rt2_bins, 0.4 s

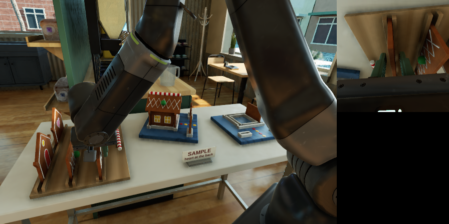R 540 259 71, 40 -14 -90, 34 94 0, 26. Base. Camera 44 390 429, 71 -57 -41, -61 -79 4

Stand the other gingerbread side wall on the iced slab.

0 128 128 128 128 128 128 240 128 128 128
